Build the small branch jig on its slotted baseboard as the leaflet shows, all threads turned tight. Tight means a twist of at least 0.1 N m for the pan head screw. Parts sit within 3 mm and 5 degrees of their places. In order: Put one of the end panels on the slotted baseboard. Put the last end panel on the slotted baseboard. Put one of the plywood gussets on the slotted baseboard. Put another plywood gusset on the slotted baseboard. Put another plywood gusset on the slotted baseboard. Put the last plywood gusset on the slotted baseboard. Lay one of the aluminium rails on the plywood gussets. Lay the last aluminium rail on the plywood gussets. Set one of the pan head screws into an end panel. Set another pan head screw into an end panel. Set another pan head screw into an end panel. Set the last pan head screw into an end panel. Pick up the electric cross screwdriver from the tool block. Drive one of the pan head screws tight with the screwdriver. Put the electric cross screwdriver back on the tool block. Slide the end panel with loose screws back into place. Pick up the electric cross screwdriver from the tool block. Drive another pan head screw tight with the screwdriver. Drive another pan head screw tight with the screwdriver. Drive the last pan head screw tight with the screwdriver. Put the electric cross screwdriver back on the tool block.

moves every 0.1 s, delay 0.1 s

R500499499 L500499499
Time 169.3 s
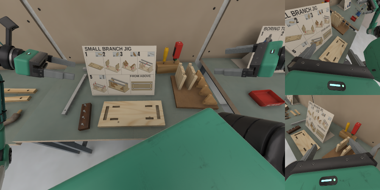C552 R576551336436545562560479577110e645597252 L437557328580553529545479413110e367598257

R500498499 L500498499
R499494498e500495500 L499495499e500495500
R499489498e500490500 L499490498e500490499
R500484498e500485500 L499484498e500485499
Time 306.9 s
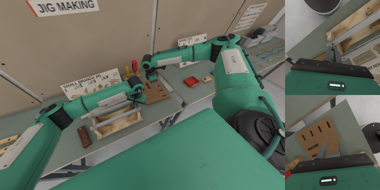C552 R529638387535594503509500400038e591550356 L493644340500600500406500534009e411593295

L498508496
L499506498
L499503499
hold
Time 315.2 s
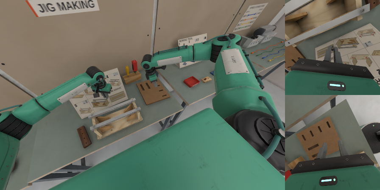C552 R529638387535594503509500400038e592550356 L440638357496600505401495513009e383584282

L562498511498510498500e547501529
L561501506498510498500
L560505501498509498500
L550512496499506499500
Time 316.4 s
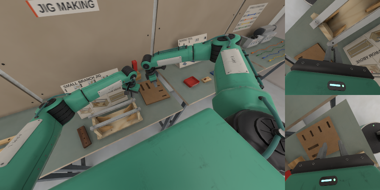C552 R529638387535594503509500400038e591550356 L483643361500600500406500534009e413587298

L498509494
L499507497
L499504498
hold
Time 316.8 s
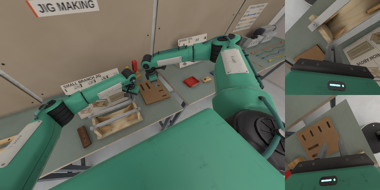C552 R529638387535594503509500400038e591550356 L482647360500600500406500534009e413589297

hold
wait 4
L499499498
hold
hold
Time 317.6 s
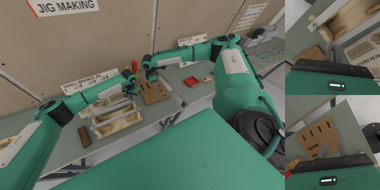C552 R529638387535594503509500400038e591550356 L482647359500600500406500534009e412589297

hold
L499506499
L499512499500500500516
L500510499
hold
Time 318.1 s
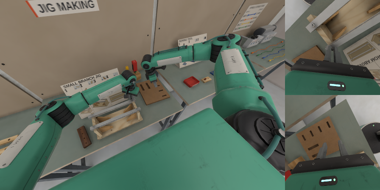C552 R529638387535594503509500400038e591550356 L482650359500600500406500534011e413590297

hold
hold
hold
R494497512500487497500 L495478494497494500500e497496500
R487497526500475494503 L489459488493487499500
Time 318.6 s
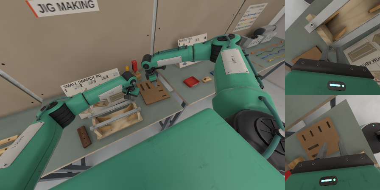C552 R529638387535594503509500400038e591550356 L482651359500600500406500534025e413591297

R482498531500469494500 L477454479490481498500
R482502531501469495506 L466462470488477497500
R482504531502468496500 L459470465487475496500e457492483
R482506531502468497505e483500504 L456478462487475496500e452492477
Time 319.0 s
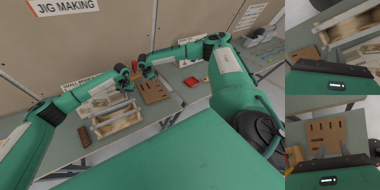C552 R523639399538591517548497412047e582550359 L473635352504599488401505509025e404587294

R481506532504468499500e487501503 L454486462488476495500e452502469
R479506532506468500505e491503502 L452492463488476493500
R479507532508469500500e491504502 L451498465488475492500
R478507532510470500505e492507502 L450502467489475491500
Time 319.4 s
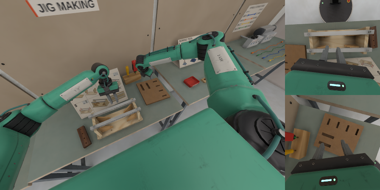C552 R515641413528589537582498443057e577550361 L455628337518595475405511472025e383587281

R478507531512470500500e493509502 L450507469490475490500
R477507530514470500504 L450511471492476490500
R477507530516471501500 L451515474493476489500
R477507528516472501500 L451518479494476488500
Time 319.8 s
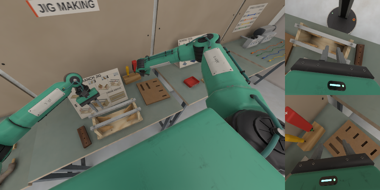C552 R506645427508581558599503483066e575553361 L434631324541587473423517438025e366593258

R477508528516472501500 L451523483494475488500
R476507526515472501500 L452527487495476488500
R478507523513475501500 L454531493497476487500
R480506521511478502500 L456533498499475487500
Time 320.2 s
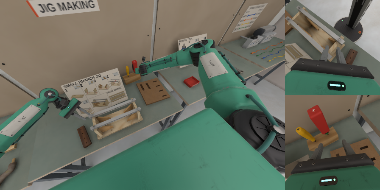C552 R496649440480567572597502524066e574559361 L414641318563576485453522414025e358597235

R485505516508483502500 L462532501500477488500
R490503511505488502500 L469528503501480490500
R495501505 L477522503501485493500
R499500501501498501500 L484515503501489495500
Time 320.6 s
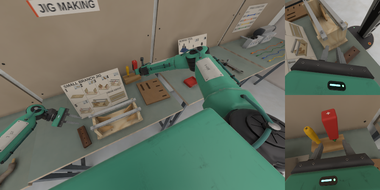C552 R489651447461558571588499548066e572566361 L397654318577563508488526404025e358602221

L492507502
L499502500500498499500
hold
hold
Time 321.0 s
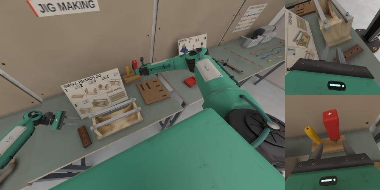C552 R489652448459557571587500550066e572567361 L393659319579559516499527404025e358605219

hold
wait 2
R501498500 L502499500
hold
hold
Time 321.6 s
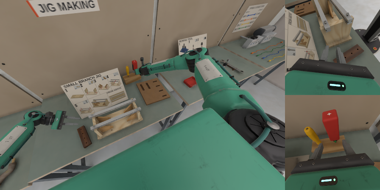C552 R489652448459557571587500550066e572567361 L393659319579559516499527404025e358605219

hold
R499504509500499500500
R496508519
R493510522 L500499499
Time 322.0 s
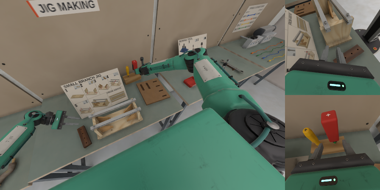C552 R488653451459557571586500551066e571568361 L393658319579559516499527404025e358605220

R491507520
R491504518500500500500
R491502516
R495500510
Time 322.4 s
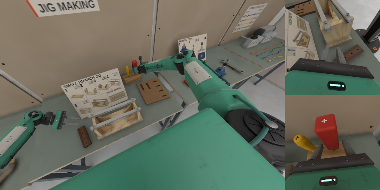C552 R484656460458558570586500551066e559571361 L393658319579559516499527404025e359605219

hold
hold
R502499498500500500460
R501499498500500500460
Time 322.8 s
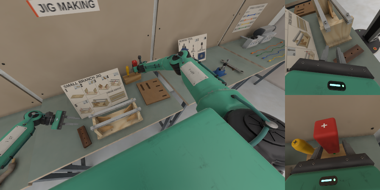C552 R483656462458557570586500551066e554571361 L393658319579559516499527404025e358605219

R500499499500500500460
R501500499500500500460
R501499499500500500490
R501499499500500500490
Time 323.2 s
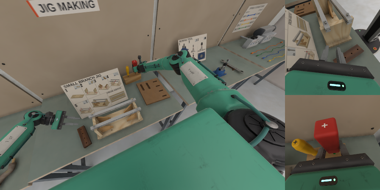C552 R483656462458558570586500551042e553571362 L393658319579559516499527404025e359605219

R501499499500500501490
hold
hold
hold
hold
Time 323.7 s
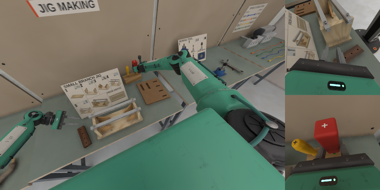C552 R483656462458558570586500551042e553571362 L393658319579559516499527404025e358605219

R500484498
R500469498
R501458498
R502459494
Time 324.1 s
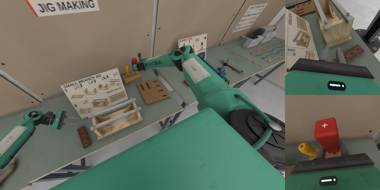C552 R483649461458558570586501551042e555566362 L393658319579559516499527404025e359604219

R503462480501497500500
R504467463501495500500
R505473450501494501500
R504476444501493502500
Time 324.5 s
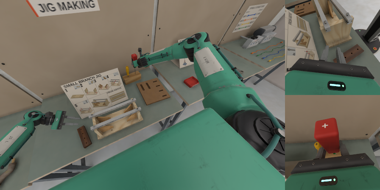C552 R484634451455557569584499554042e566552363 L393658319579559516499527404025e359605219

R504480441502493502500
R503480441502493502500
R502481441502493502500
R501481441501493502500
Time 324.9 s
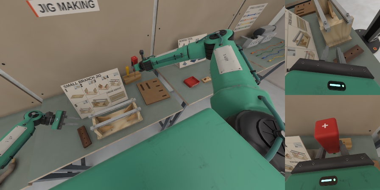C552 R485626427448554566578500562042e585548359 L393658319579559516499527404025e358605219

R500482440501493501500
R500483440500493500500
R500483440500493499500
R500483440499493499500
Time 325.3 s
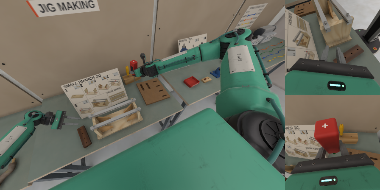C552 R485619403441553561572501569042e597545354 L393658319579559516499527404025e358605219

R499484439499492498500e513495493
R499485439499492498500e510497494
R498486440499492498500e506498496
R497489441499492498500e501496499
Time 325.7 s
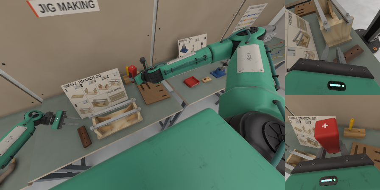C552 R485613378436556553564500577042e603542351 L393658319579559516499527404025e358605220

R496497450499493499500
R497505462499495500500
R498505478500497500500
hold
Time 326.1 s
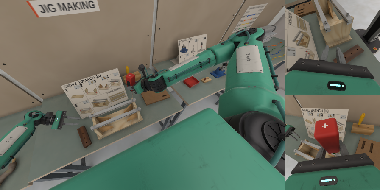C552 R483613359433558547557500582042e604543351 L393659319579559516499527404025e359605220

hold
hold
R498503503
R495508506500500501500
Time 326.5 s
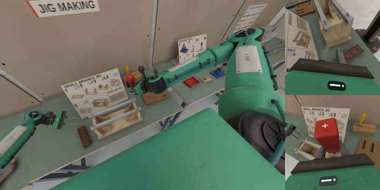C552 R483613358433558547557500582042e603544351 L393659319579559516499527404025e358605220

R495510506
R497508504
R499506501
R500505499
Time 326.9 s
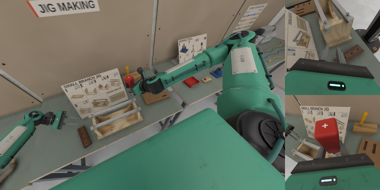C552 R481618361432557546557501582042e601547353 L393659319579559516499527404025e359605220

R502506498
R503507498
R503505499
hold
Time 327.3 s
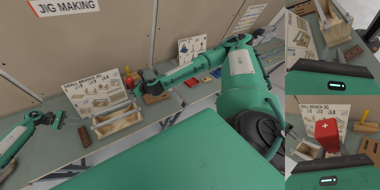C552 R481621361432557546557501582042e601549353 L393659319579559516499527404025e359605220

R501501499
R501502499
hold
hold
